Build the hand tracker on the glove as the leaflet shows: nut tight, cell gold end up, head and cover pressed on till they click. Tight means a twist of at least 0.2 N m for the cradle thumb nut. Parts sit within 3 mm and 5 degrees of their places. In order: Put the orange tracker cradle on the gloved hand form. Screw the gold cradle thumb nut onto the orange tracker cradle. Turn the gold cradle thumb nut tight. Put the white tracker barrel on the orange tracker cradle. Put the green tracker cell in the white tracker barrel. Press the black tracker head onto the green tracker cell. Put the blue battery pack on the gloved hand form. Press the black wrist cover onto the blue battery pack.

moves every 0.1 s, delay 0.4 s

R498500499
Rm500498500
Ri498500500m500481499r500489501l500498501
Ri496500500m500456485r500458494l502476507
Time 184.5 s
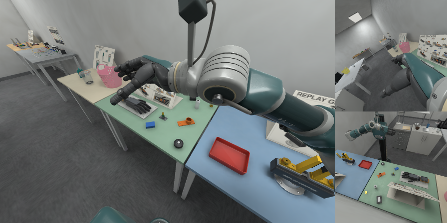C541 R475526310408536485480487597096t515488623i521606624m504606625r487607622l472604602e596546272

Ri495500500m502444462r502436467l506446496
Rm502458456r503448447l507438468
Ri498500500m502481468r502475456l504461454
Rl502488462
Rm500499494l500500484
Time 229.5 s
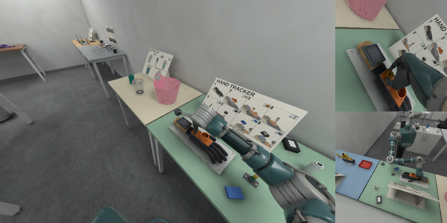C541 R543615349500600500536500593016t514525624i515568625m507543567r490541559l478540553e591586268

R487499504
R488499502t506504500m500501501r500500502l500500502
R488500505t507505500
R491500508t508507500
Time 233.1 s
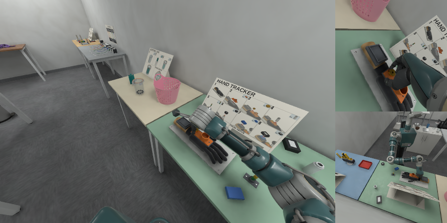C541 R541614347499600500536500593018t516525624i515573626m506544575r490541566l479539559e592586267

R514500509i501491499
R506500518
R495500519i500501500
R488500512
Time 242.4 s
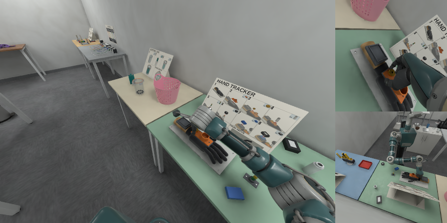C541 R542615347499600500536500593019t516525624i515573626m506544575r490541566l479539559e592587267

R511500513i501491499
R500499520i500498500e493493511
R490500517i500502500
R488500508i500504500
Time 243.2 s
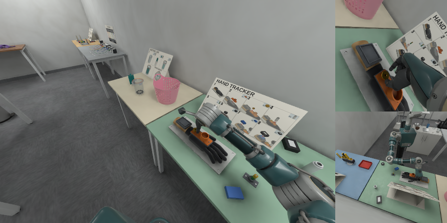C541 R546615351499600499536501593019t512521624i515567625m506543574r490541566l479539559e592585268

R490499503t506510499
R485499495t504511499
R488500485t501508499
R497500479t498499500
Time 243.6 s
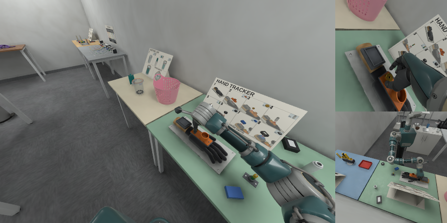C541 R542615352499600499536501593023t512518625i515569625m506544575r490541566l479539559e589585271

R507500483t497496500
R510500492t497496500
R510500497
R510500496t499499500i499497500
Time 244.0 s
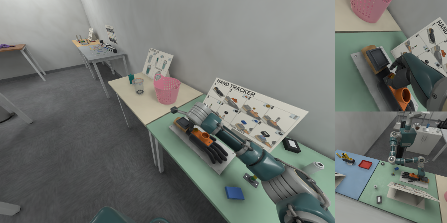C541 R538615351499600500536500593013t519529624i515569625m506544575r490541566l479539559e587586271

R508500492i499496500
R505501491i499494499
R508501496i500492499
R514501504i500490499e506495497
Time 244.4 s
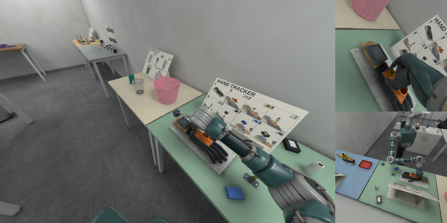C541 R542615347499600500536500593018t516525624i516573626m506544575r490541566l479539559e592587267

R511500514i501491499e501493503
R500499520i500498500
R489500516500500500500i500502500
R488500507i500503500
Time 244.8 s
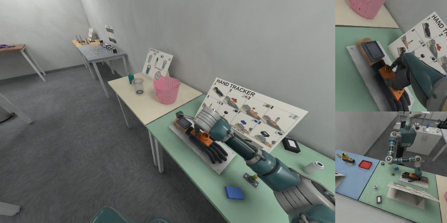C541 R545615345499600500536500593018t515525624i515571625m506543574r490541566l479539559e594587265

R488499502i500503500
R488500504t506505500
R490500507t507506500
R493500508t508508500
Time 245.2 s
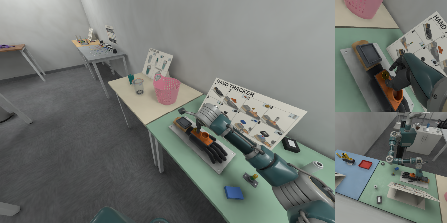C541 R546615351499600499537501593019t510521624i515567625m506544575r490541566l479539559e591585268

R490499503t506510499
R484499495t504511499
R487499485t501508499
R497500479t498499500
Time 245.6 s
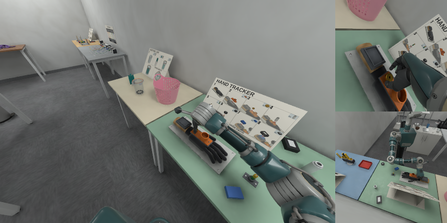C541 R542615352499600499537501593023t512518625i515569625m506544575r490541566l479539559e589585271

R507500483t497496500
R510500492t497496500
R510500497
R511500496t499499500i499497500
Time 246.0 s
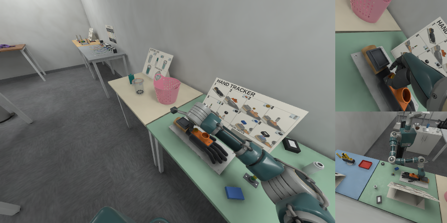C541 R538615351499600500537500593013t519528624i515569625m506544575r490541566l479539559e587586271

R509500492e508497494
R506500491i499494499
R509501496i499491499
R514501504i500490498
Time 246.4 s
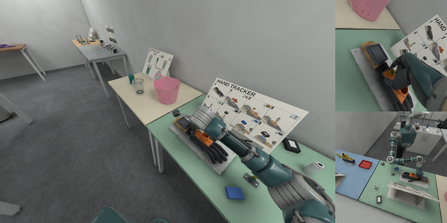C541 R541615347499600500536500593018t516525624i516573626m506544575r490541566l479539559e591587268

R511500514i501492499
R500499520i500499500
R489500516i500502500
R488500507i500503500
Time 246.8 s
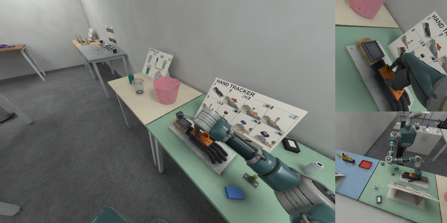C541 R545615345499600500537500593017t516524624i514570626m506543574r490541566l479539559e594586265

R488499502i500502500
R488499504t506504500
R488499507t508505500
R490499508t511506500
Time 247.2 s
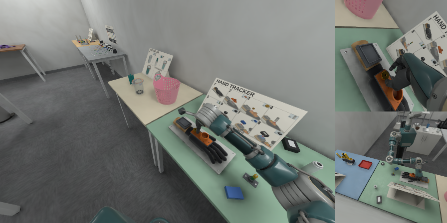C541 R546616351499600499537501593018t512522624i515567625m506543574r490541566l479539559e592586268

R486499503t514509500
R480499497t516513500
R482500494t513514499
R491500494t500503499
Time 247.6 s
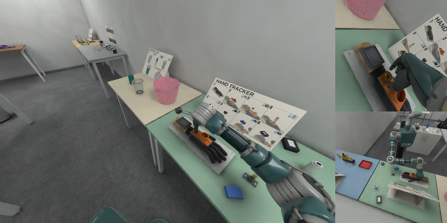C541 R543616353500600499537501593024t506517624i515569625m506544575r490541566l479539559e588586271

Rt495498500
Rt493496500
hold
Rt498498500
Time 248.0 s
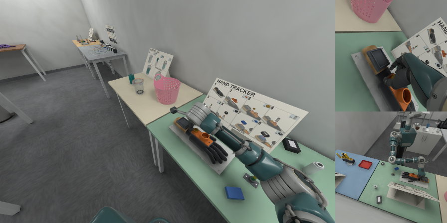C541 R537615351499600500537500593013t522529624i515569625m506544575r490541566l479539559e587586271

hold
R502499498500495500500
R508500496500487500500e516496490
R513500494500482500500
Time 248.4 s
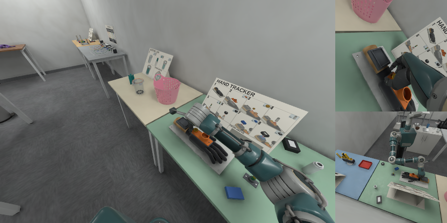C541 R537615351499600500537500593016t515525624i515569625m506544575r490541566l479539559e586586272

R514500494500480500500
R509499495500480500500
R503499497500480500500
R499499499501485500500
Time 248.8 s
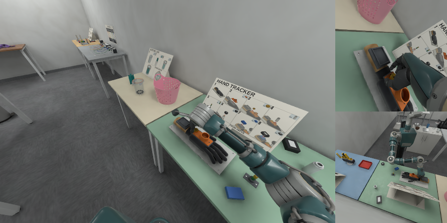C541 R540615350500600500523501597017t515525624i515569625m506544575r490541566l479539559e592585268

hold
hold
hold
Rt500504500i500496500
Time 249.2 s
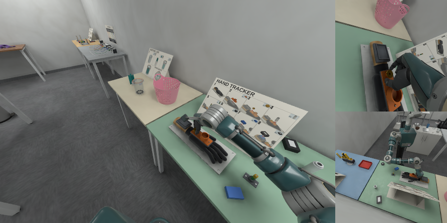C541 R543615349500600500499500600017t515525624i515569625m506544575r490541566l479539559e596584264

R499500500
Rt500504500i500496500
Rt500501500i500496500
Rt500499500i500496500
Rt500506499i501495499m500500499r500500499
Rt501515496i502487496m500500497r500500497l500501498
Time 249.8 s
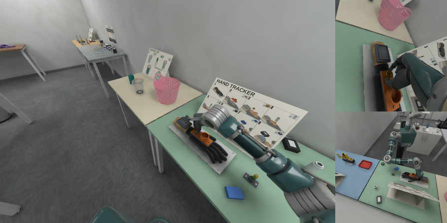C541 R543615349499600500496500600013t515527624i515566625m506544575r490541566l479539559e597584263

Rt502524492i504479492l501500497
R499500499499510500500t502524492i503479492m500500497r500500497
R498500499499523500500t502524492i503478491m500500497r500500497l501500497
R498500500500532500500m500500497r500500497
R499499500500535499500t505523492m500500497r500500497l500500498e481502516
R500499499500536499500t508524492m500500497r500500497l500500498
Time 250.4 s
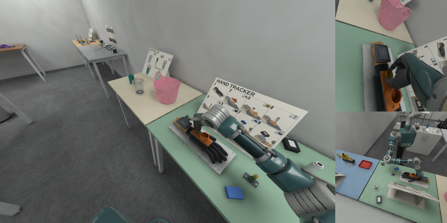C541 R543615349499600500497500600009t516529624i516563625m506544572r490541564l479539557e597584263

R500499499500536499500
R500499499500535500500t510524492m500500497r500501497l500501498e478493520
R500499498499535500500e483480522
R500499498499526499500t513524492i504479492m500500497e489479517
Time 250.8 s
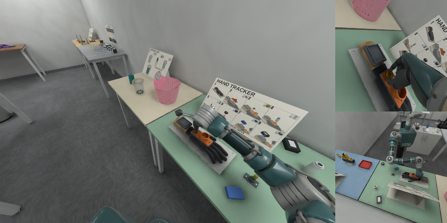C541 R543615349499600500544500590009t510529624i515563625m506544568r490540560l479539554e589586269

R500499498499513499500m500501498r499501499l500501499
hold
R500499498500501500500t515524492i501478492m500501499l500501499
R499499499t515524492r500501499l500501499
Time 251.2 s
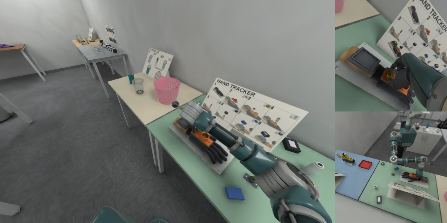C541 R543615349499600500579501562009t508529623i516563625m506544565r490541557l479540552e582581276

hold
R499500499499505500500t517524491r500501499e497495504
R500500498499519500500e491483512
R500500498499528500500e486475517
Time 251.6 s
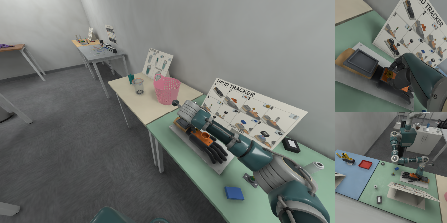C541 R543615349500600500581500559009t509530623i518563625m506545563r490542557l478541551e582581277

R499499499500522500500t518525491i502478491
hold
Ri503480492
hold
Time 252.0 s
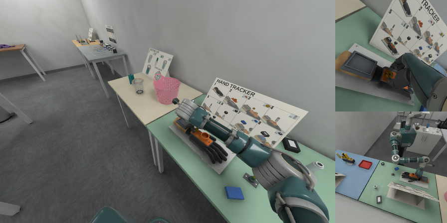C541 R543615349500600500591500542010t509529624i517564626m506545563r490543556l478542551e579575281

R497499503t513522492i502482493
Rt506510498i500492498e499495502
R497498503t500499500i500499500
Ri500501500e501490502
R497500502t502498500i501501500
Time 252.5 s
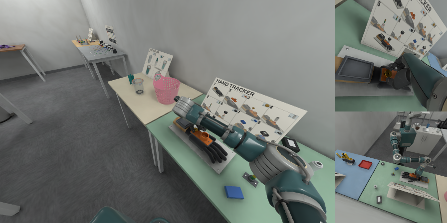C541 R543615348500600500594500534009t512530624i517562625m506545563r490543556l478542551e578574283

R498500501t502499500i501501500e502491501
R499499499t501497500i501502500e503489501
Rt502494500i500506499m500499505r500500503l500498504
R499499499i499507499m500500506r500499504l500499503
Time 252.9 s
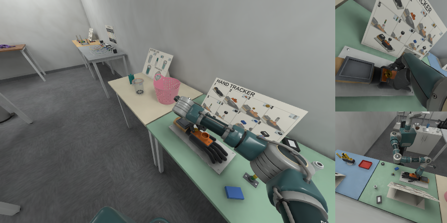C541 R543615349500600500594500534013t511527624i516565626m506545563r490543556l478542551e578571283

Ri498505500m500500506r500498507l501498506
Rt501499500m500500506r500499504l501500503
Rm500499505r500501503l500500503
R499499499500498500500i500499500m500499504r500500502l500500502
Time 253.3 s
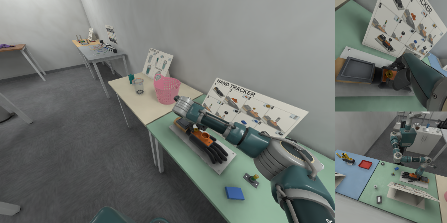C541 R543615349500600500594500534017t513524624i517568625m506545564r490543556l478541551e579568283

R499500499500491500500r500500502e508488498
R500500499500484500500
R500500499500480500500r500500501l501500501
R499500499500479500500r500499501e518494490
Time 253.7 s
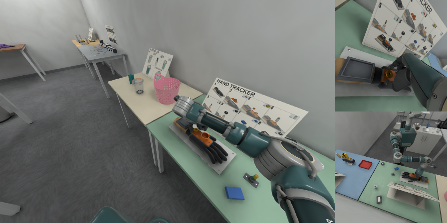C541 R543615349499600500594501534022t514521624i515573625m506544573r490542563l478540557e579568283

R499500499500479500500
R500499499500480500500r500499501l500499501
R499500499500480500500
R499500499500480500500
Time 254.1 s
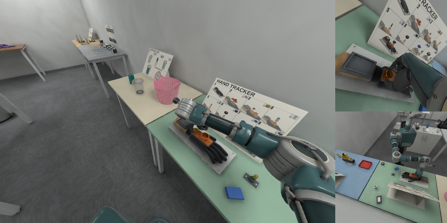C541 R543615349499600500584501554022t514521624i515572625m506543574r490541565l479540558e585564280

R499500499500480500500e514505488
R499499500500480500500
R499500500500480500500
R499500500500482500500
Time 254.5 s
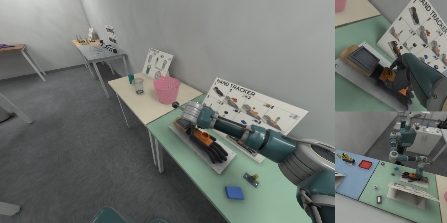C541 R543615349500600500566500575022t514521624i515572625m506543574r490540566l479539560e591563276

hold
R498500499500496501500
hold
R499500500500500500500
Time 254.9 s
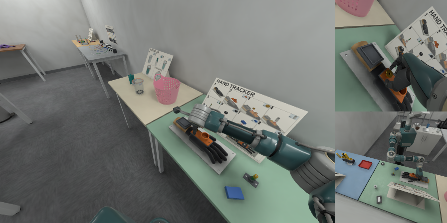C541 R543615349500600499545501589022t514521624i515572625m506543574r490540566l479539560e595564273

hold
hold
hold
R499500499501492500500t501503500i500497500
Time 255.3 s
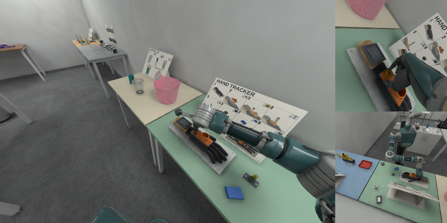C541 R543615349499600499536501593022t514521624i515572625m506543574r490540566l479539560e597564271

R499500500501485500500i500496499
R499500500500481500500t501511498i501488497m500500498r500500498l500501498e510496491
R498500501500480500500t500499500i499500500m500500501r500500501l500501500
R499500500500480500500t501507499i501493499m500500499r500500499l500500499
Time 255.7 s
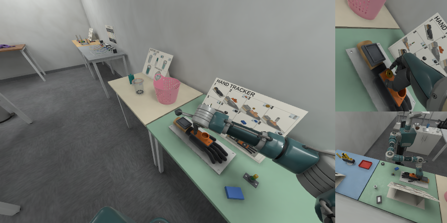C541 R543615349499600499536501593022t514521624i515572625m506543574r490540566l479539560e597564271

R499499500501481500500t501514497i502487497m500500497r500500497l501500498
R499499500501488500500t502519495i503481494r500500497
Rt501515496i502486496m500500497r500500497l501501497
Rt500510498i501491498m500500497r500500497l501501498
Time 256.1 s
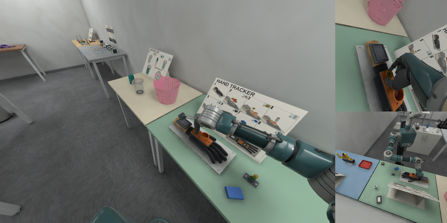C541 R542615349500600500510500599015t515525623i515567624m507543573r490540565l478539559e600563268

R499499500500500500500t500511498i501491498m500500497l500500498
Rt501519494i502483494m500500497r500500497l500500498
R499500499500502500500t502523492i503479492m500500497l500500498
R499500499500513500500t502525492i504478492m500500497r500501497l500501498
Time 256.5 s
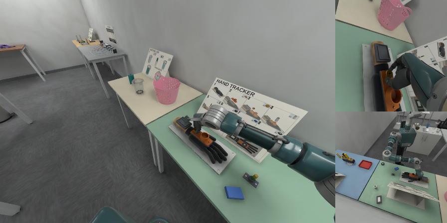C541 R543615349500600501496499600011t516528624i516564624m507543569r490540562l479540556e602563265

R499500500500524500500t502524492l500501498
R498500500500531500500i503477492m500501498e484501516
R498500500500531499500r500501499l500501499
R499500500500521499500t508524492l500501499
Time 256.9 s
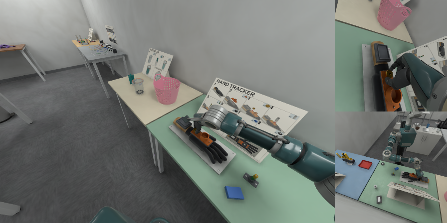C541 R543615349499600501502499600010t515529624i516564625m507544565r490540559l479540553e602564266

hold
Rm500501499r499501499
hold
hold
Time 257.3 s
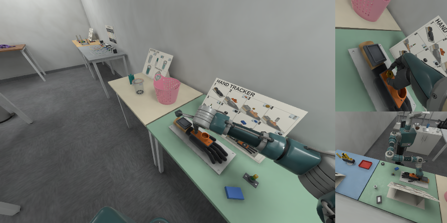C541 R542616349500600501539499592010t511529624i517563625m507544563r490541557l478542551e597564271

R500500499500514500500
R499500499500525500500
R498500500500521500500e484502513
Rt508525491i503479492r500501500
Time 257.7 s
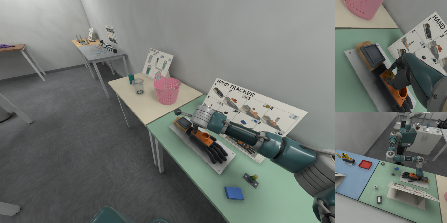C541 R543616349500600501540499592011t515528624i516563625m507545562r490542556l478542551e596565272

hold
hold
hold
hold
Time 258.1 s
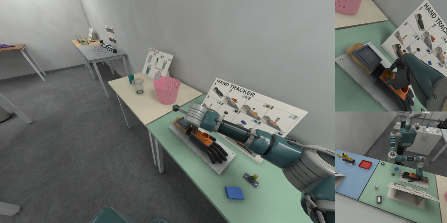C541 R543615349499600501561500579010t512529624i516562625m507545562r490542556l478542551e592565275

hold
R499500500t511525491
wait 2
R498500501500514500500
R498500501500526500500
R498500501500522500500
R499500500500510499500
